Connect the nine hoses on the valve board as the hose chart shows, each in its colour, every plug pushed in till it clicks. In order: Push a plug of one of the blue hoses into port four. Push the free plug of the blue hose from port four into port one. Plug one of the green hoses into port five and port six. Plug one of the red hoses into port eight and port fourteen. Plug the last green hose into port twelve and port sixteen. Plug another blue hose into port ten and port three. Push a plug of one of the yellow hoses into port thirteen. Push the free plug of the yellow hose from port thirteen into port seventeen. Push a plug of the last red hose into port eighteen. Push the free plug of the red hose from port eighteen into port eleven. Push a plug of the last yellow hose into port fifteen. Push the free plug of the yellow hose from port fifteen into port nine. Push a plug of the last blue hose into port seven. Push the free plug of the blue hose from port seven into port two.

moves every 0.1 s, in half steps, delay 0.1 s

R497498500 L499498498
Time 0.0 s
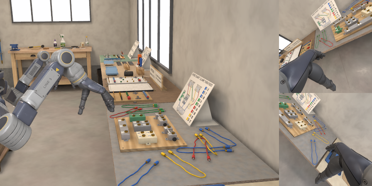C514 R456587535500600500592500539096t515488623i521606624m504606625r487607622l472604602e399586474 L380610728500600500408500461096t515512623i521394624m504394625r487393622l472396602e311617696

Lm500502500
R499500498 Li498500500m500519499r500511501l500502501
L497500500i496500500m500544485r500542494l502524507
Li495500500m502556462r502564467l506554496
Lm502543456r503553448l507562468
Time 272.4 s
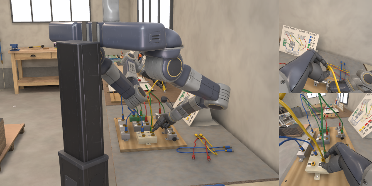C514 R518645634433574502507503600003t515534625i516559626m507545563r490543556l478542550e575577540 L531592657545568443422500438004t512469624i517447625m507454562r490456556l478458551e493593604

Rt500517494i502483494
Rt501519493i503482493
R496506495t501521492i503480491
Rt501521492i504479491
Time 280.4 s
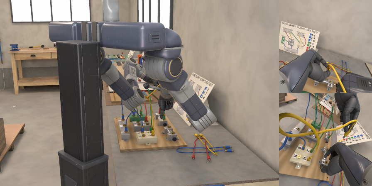C514 R529623630493600500508500600014t515526624i515567625m507544574r490540566l479539559e559596534 L534601659544568441421498438004t515470624i516446625m507454562r490456556l478458551e491595603

R600460511e539468499 L521594519498500504500t503479493i504519492
R601492523e528474502 L520596520498498504500t503476491i504522490
R593516529 L519594519496498505500t504473489i505525487
R565526524 L513590515498500504500t505470487i506528485
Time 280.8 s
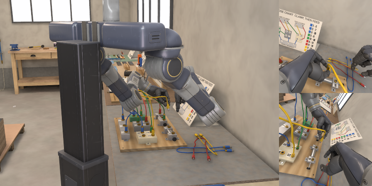C514 R551617633493600500507501600014t515526624i515567625m507544574r490540566l479539559e567590534 L538622664542567439421493438003t514469624i516447625m507454562r490456556l478458551e488597604

R537526513 L511584512500500503500t506468485i506531482
R514516505 L508564507500498503500
R504504499502500499500 L502540503
L500518500t507469486
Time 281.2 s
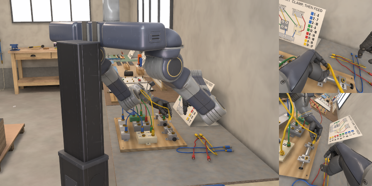C514 R558621636493600500507501600014t515526624i515567625m507544574r490540566l479539559e568589534 L541639666541567438422490439002t513467623i517446625m507454562r490456556l478458551e486597608

Lt507472488i505529484
R498500497 Lt507480493i504521490l501500499
Lt506487496i502514494
hold
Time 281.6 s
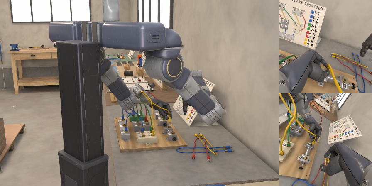C514 R558621636493600500507500600014t515526624i515567625m507544574r490540566l479539559e568589534 L541640666541567438422490438003t513468623i516446625m507454562r490456556l478458551e485597608

hold
Ll500500501
R498500497
hold
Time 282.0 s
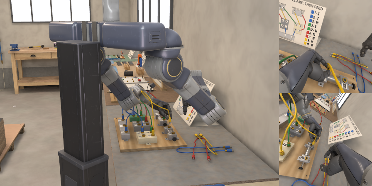C514 R558622636494600500507500600014t515526624i515567625m507544574r490540566l479539559e568589534 L541640666541567438422490438004t515469624i517446625m507454562r490456556l478458551e485597608

hold
hold
L499498496505500504500
L499496496514500505500
L499494496523502508500e505508474
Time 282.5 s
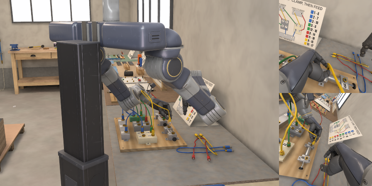C514 R558622636494600500507500600014t515526624i515567625m507544574r490540566l479539559e568589534 L541640666539570440422491438004t515469624i517446625m507454562r490456556l478458551e485597607

L500494493531502512500
L501494492535502511500
L501494492533500511500
L499496496526500508500
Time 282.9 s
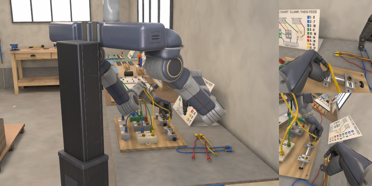C514 R558622636493600500507500600014t515526624i515567625m507544574r490540566l479539559e568589534 L541640666533585458422500438004t515469624i517446625m507454562r490456556l478458551e485601599

L498498497518500507500
L499498498508500504500
L500498497
hold
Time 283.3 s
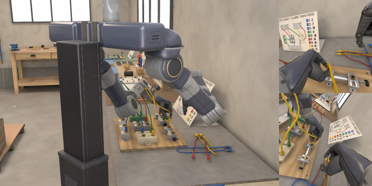C514 R558622636493600500507500600014t515526624i515567625m507544574r490540566l479539559e568589534 L541640666529590468422503438004t515469624i517446625m507454562r490456556l478458551e483603595

hold
hold
L497506500t503486496i502513495
L497512500t503488497i502512496
L497512500t502489497i501510496
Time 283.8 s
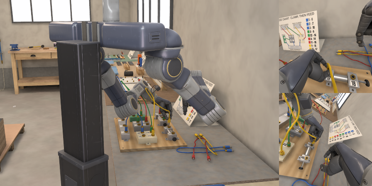C514 R558622636494600500507500600014t515526624i515567625m507544574r490540566l479539559e568589534 L541641666529590467422503438004t515469624i516446625m507454562r490456556l478458551e483603595

L500512500t502490497
L499510498t502491498i501509497
L499508498
L498508497
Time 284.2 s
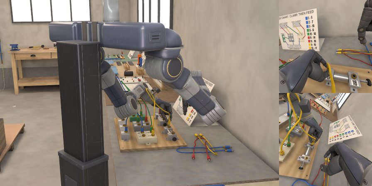C514 R558622636494600500507500600014t515526624i515567625m507544574r490540566l479539559e568589534 L541643667529590467422503438004t515469624i516446626m507454562r490456556l478458551e483603595

L498508497i502510496
L498508497498500501500t502489497i502511496
Lt502486496i503513495
Lt501484495i502514494
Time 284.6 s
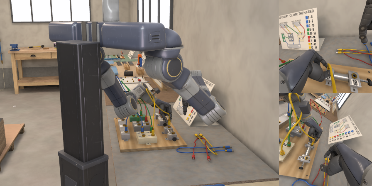C514 R558622636494600500507500600014t515526624i515567625m507544574r490540566l479539559e568589534 L541644667529590467422503438004t516469624i517447625m507454562r490456556l478458551e483603595

Lt501483494i502516493
Lt502478492i503521490m500501501
Lt503475490i505524488
L498504497t503474490i505525487
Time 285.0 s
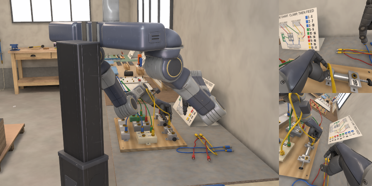C514 R558622636493600500507500600014t515526624i515567625m507544574r490540566l479539559e568589534 L541644667529590467422503438003t515468624i516447625m507455563r490456556l478458551e483603595

L496506498t503473490i505526487
L496510498t503474490
L497508500t503482493i504519491
L496508498t500502502i499496502m500501511r500503510l501503509
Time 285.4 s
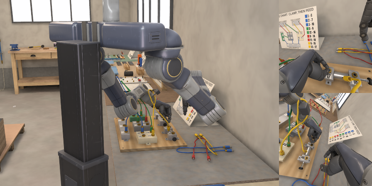C514 R558622636493600500507500600014t515526624i515567625m507544574r490540566l479539559e568589534 L540646667529590467422502438000t515461622i518453623m507455563r490456556l478458551e482604595

L496504498t500500502
Lt500498502
Lt501496501
Lt501495500
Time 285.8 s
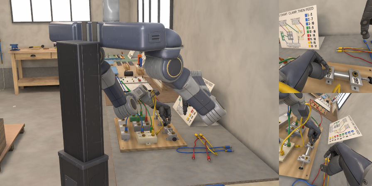C514 R558622636494600500507500600014t515526624i515567625m507544574r490540566l479539559e568589534 L540647667529590467422502438000t514462624i517449625m507456574r490459565l479461560e482604595

Lt501494498i501505498
Lt502484494i503517494m500500498r500500498l500499498
Lt501489496i502512496m500500497r500500497l501499497
L499494498t501493497i501508497r500500498l501500498
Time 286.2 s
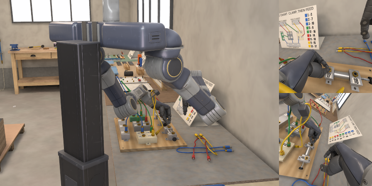C514 R558622636493600500507500600014t515526624i515567625m507544574r490540566l479539559e568589534 L540647667529590467422502438000t514459624i517450625m507456573r490459565l478461559e482604595

L499480498t501500499i500498500m500501500l501500500
L500458503t501509500i499486501m500500502r500500502l500500502
L500434507t501512500i498477502m500500503l500500502
L501416512i498483500r500500502
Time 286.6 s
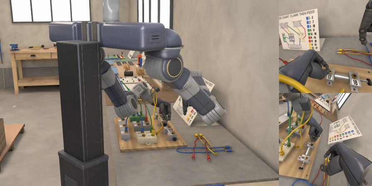C514 R558622636494600500507500600014t515526624i515567625m507544574r490540566l479539559e568589534 L540642667529590467422502438000t514463624i517449626m507457572r490459564l479461558e483603596

L502406516
L501406519
L503408520
L503420518e530462535
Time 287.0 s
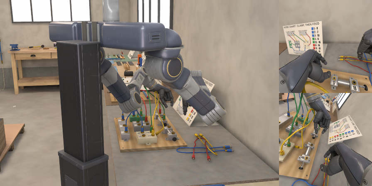C514 R558622636493600500507500600014t515526624i515567625m507544574r490540566l479539559e568589534 L541621672529590467422502438014t515474624i515432626m507456574r490459565l479461559e488598601

L502442513
L500464507
hold
L499496498
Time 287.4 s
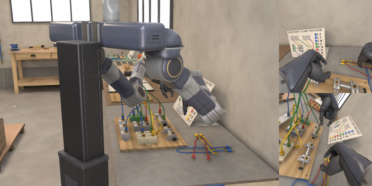C514 R558622636494600500507500600014t515526624i515567625m507544574r490540566l479539559e568589534 L541610675529590467422502438015t515474624i515432626m507456574r490459565l479461559e492593606

hold
Lt500499500
hold
hold
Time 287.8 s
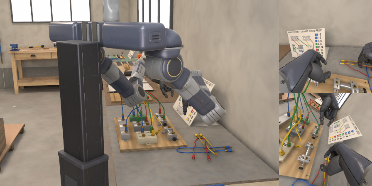C514 R558622636494600500507500600014t515526624i515567625m507544574r490540566l479539559e568589534 L541610675529590467422502438014t515474624i515432626m507456574r490459565l479461559e492592607

hold
hold
hold
R496488498499508506500t500497500i500503500 L498482497
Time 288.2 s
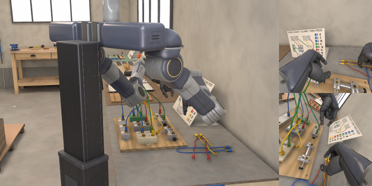C514 R558622636494600500507500600014t515526624i515567625m507544574r490540566l479539559e568589534 L541610675529590467422502438014t515473624i515432626m507456574r490459565l479461559e492592607

R491480502499516513500 L496462498503502500500
R480472507502528523500 L493438498507504502500
R470472510504540532500 L486418495511508505500
R456484515504548536500 L474408495516512505500
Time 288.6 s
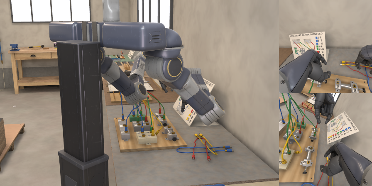C514 R555617638480598503523501597018t515524624i515569625m507544574r490540566l479539559e567589535 L540600675527591469420504440014t515473624i515432626m507456574r490459565l479461559e494590608

R447502519508552538500 L459410495522516509500
R443528520511554539500 L442428493527520510500
R443552520514552537500 L428452490532522509500
R449574518516544528500 L426486490535522507500e478518504
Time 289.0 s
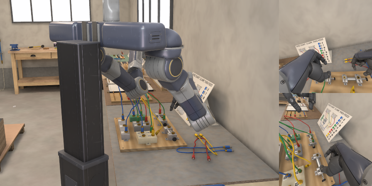C514 R543620643458588522558507581019t515523624i515570625m507544574r490540566l479539559e558596535 L530583674518597484413508452014t515473624i515432626m507456574r490459565l479461559e495585614

R456584515513532521500 L431516491534520505500
R473570510508520514500 L452528493524516505500
R486548505 L475526496512510503500
R494522502503502500500 L490516497506504501500
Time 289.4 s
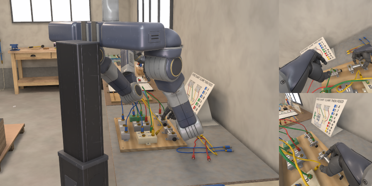C514 R534636647452579538572511568019t515523624i515570625m507544574r490540566l479539559e547604531 L517586674513599503407514466014t515473624i515432626m507456574r490459565l479461559e489591613

R499506498
Re508498501
hold
hold
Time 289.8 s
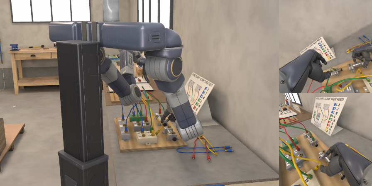C514 R534638647452579539573510568019t515523624i515570625m507544574r490540566l479539559e547605530 L516587674513599505407514467014t515473624i515432626m507456574r490459565l479461559e487593612

hold
R499498498
R496504501
R491516504
R487524509
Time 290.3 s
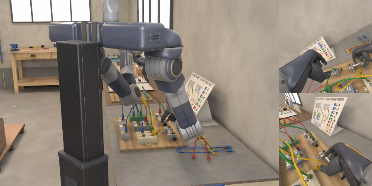C514 R534638648452579539573510568019t515523624i515570625m507544574r490540566l479539559e547604531 L516587674513599505407514467014t515473624i515432626m507456574r490459565l479461559e487593612

R485528511
R484526509
R486522508
R489514505t500506500i500496500
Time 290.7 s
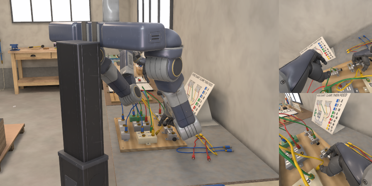C514 R531644650452579539572510568019t515523624i515570625m507544574r490540566l479539559e545604533 L516587674513599505407514467014t515473624i515432626m507456574r490459565l479461559e487593612

R496506501
Ri500496500
Rt500504500i500496500
Rt500504500i500496500
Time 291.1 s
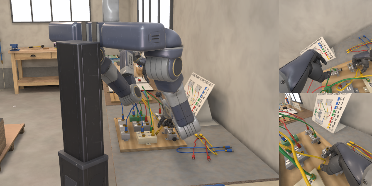C514 R529646651452579539573510568012t515529624i515566625m507544574r490540566l479539559e545604534 L516587674513599505407514467014t515473624i515432626m507456574r490459565l479461559e487593612

Ri500496500
Rt500504500i500495500
Rt500504500i500495500
Rt500504500i500495500
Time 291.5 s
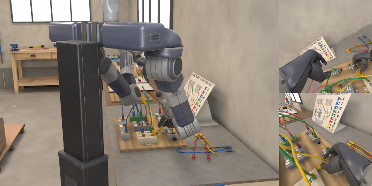C514 R530646651452579539573510568005t515533624i515561625m507544574r490540566l479539559e545604534 L516587674513599505407514467014t515473624i515432626m507456574r490459565l479461559e487593612

Rt500504500i501495500
Rt500504500i501495500
Rt500504500i501495500
Rt500504500i501495500
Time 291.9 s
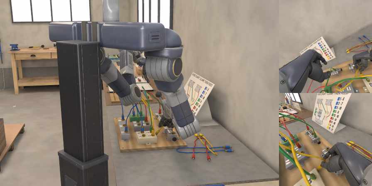C514 R529646651452579539573510568000t515537624i516556626m507544574r490540566l479539559e545604534 L516587674513599505407514467014t515473624i515432626m507456574r490459565l479461559e487593612

Rt500505500i501495499
R499492498t500506500i501494498
R499482498t500507499i501493498
R499464498t500507498
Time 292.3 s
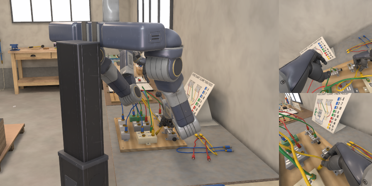C514 R529646651452579539573510568000t515540625i517554626m507544574r490540566l479539559e545604534 L516587674513599505407514467014t515473624i515432626m507456574r490459565l479461559e487593612

R500444497t502517493i503481493m500499498r500501498l500500498
R501432494500498500500t503528487i505471486m500500497r500500497
R500432490500494500500t503531485i506470485l501500497
R503444478500486500500m500500497r500500497e524490495
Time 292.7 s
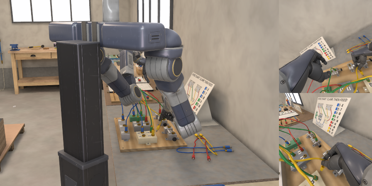C514 R529637651452579539573510568000t515540625i516552626m507544573r490541565l479539559e546603535 L516587674513599505407514467014t515473624i515432626m507456574r490459565l479461559e487593612

R506462461500472500500i506471485m500500497r500500497l501501497e529496479
R508480447500460500500m500500497e528502467
R510492436498454501500m500500497r499500497l500500498e526504461
R511496430498450501500m500500497l500500498e524500462
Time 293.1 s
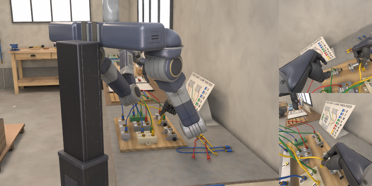C514 R530626643446579529558510581000t516540625i517551626m507544568r491540561l479540555e551603530 L516587674513599504407514467014t515473624i515432626m507456574r490459565l479461559e487593612

R508498430500446500500m500500497r500501497l500500498e524498468
R508500430501446502500m500500497l500501498e524494475
R506500431501448502500r500501498l500501498
R508498432500448500500m500501498r499501499
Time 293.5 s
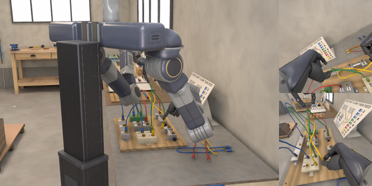C514 R532626627439579506522510597000t516540625i517551626m507544565r490541558l479540553e556603522 L516587674513599505407514467014t515473624i515432626m507456574r490459565l479461559e487593612

R508498430500446500500r499501499l500501499
R508498430500446500500
R506500431500448500500r500501499
R506500431500448500500r500501499
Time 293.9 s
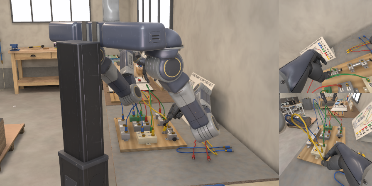C514 R534626611441579482483510598000t516540625i517551626m507545563r490542557l478542551e560601520 L516587674513599505407514467014t515473624i515432626m507456574r490459565l479461559e487593612

R505500429500448500500
R504498430500448500500
R502498429497448500500r500501500e522482506
R503504433497450500500e521484505
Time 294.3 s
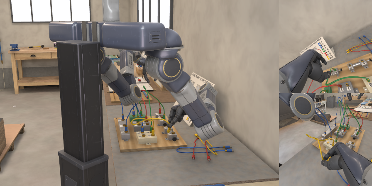C514 R536626595453579461446509584000t516540625i517551626m507545563r490543556l478542551e563599520 L516587674513599505407514467014t515473624i515432626m507456574r490459565l479461559e487593612

R503512440500456500500
R501528454500466500500
R499546471500480500500
R498562484500490500500
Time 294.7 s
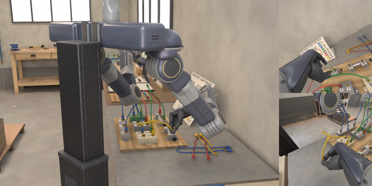C514 R537629582468579447422510562000t516540625i517551626m507545563r490543556l478542551e566597519 L516587674513599505407514467014t515473624i515432626m507456574r490459565l479461559e487593612

R500572493
R499574498
R497572502
R498566507
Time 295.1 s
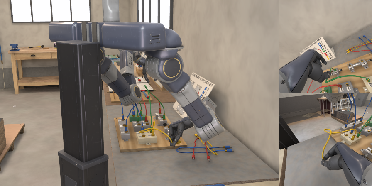C514 R537644580470578446419510558000t516540625i517551626m507545563r490543556l478542551e563599520 L516587674513599505407514467014t515473624i515432626m507456574r490459565l479461559e487593612

R496552518
R496538528
R493528535
R494518532
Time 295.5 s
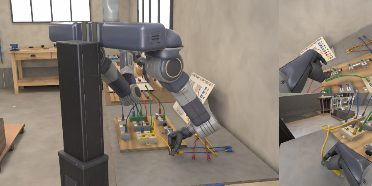C514 R537656583470578446419510558000t516540625i517551626m507545563r490543556l478542551e561599526 L516587674513599505407514467014t515473624i515432626m507456574r490459565l479461559e487593612

R495510524
R497504512t502527487i505475487m500500501
R498500504t501510495i502492496m500499505r500500503l501498502
Rt499490499i499512500m500498508r500496506l500499504
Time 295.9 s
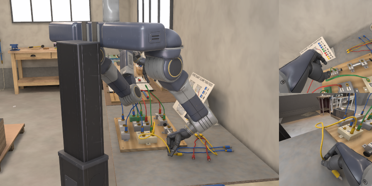C514 R536660590470579446419510558000t516540625i517551625m507545563r490543556l478542551e560596533 L516587674513599505407514467014t515473624i515432626m507456574r490459565l479461559e487593612

Rt499483500i498519500m500500506r500498505l500498505
Rt499481500i498522500m499500506r500499503l500499504
Rt500488500i499512500m499500504r500500502l500500502
Rt500496500r500500502l501500502
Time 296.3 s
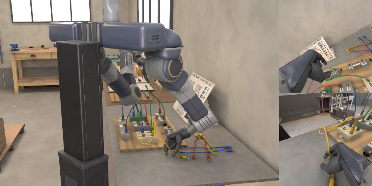C514 R536660590470579446420510559014t515527624i516567625m507544571r490541562l478539556e560596533 L516587674513599505407514467014t515473624i515432626m507456574r490459565l479461559e487593612

Ri500499500m500500502r500500502
R501490502t500501500r500500502l500500502
R507476512t500501500r500500502l500500502
R509474516r500500502e511480519
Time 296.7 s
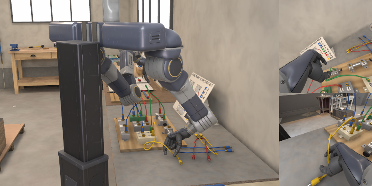C514 R536659591470579446420510559019t515523624i516571625m506543574r490541564l479539558e560596533 L516587674513599505407514467014t515473624i515432626m507456574r490459565l479461559e487593612

hold
hold
hold
hold
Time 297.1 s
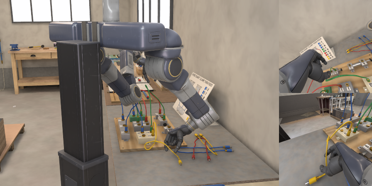C514 R537656593470579446420510559019t515524624i516571625m506543574r490541566l478539559e561594535 L516587674513599505407514467014t515473624i515432626m507456574r490459565l479461559e487593612

hold
R506454508
R511408519
R510392520
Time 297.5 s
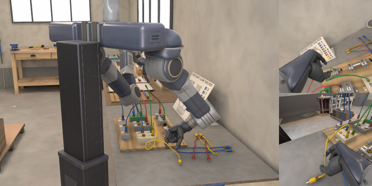C514 R538652594470579446419510558019t515524624i516571625m506543574r490541566l478539559e562593535 L516587674513599505407514467014t515473624i515432626m507456574r490459565l479461559e487593612

R505400511
R502438503e516480505
R499478498
hold
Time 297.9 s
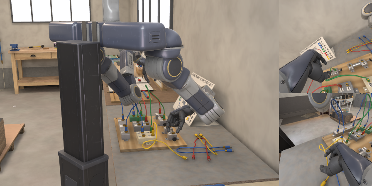C514 R539632597471579446419510558019t515524624i516571625m506543574r490541566l478539559e567589536 L516587674513599505407514467014t515473624i515432626m507456574r490459565l479461559e487593612

hold
hold
hold
R502484496503506498500t500503500i500497500
R508464491508514494500
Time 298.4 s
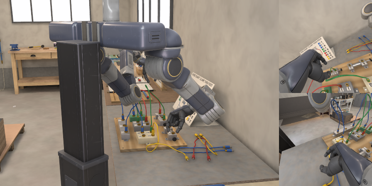C514 R539632597470579446420510559019t515524624i516571625m506543574r490541566l478539559e567589536 L516587674513599505407514467014t515473624i515432626m507456574r490459565l479461559e487593612

R518446484515528487500i500497500
R528438477520542480500t500507499i500494499m500500499
R540442470524550475500t499500500i499499500m501500500
R548452465523552471500t501509498i501491498m500500499r500500499l501500499
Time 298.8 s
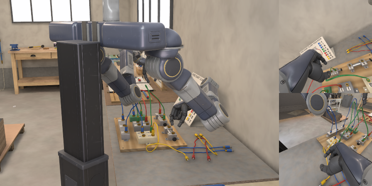C514 R543622595469587461435510575013t515527624i516567625m506543574r490541566l478539559e569593522 L516587674513599504407514467014t515473624i515432626m507456574r490459565l479461559e487593612

R554468463519554469500t500497501i500501501m500500501r500499500l501500500
R559482462515554467500e468530426
R559498462511554465500i499505501e461530437
R557512463507554462500i499502500
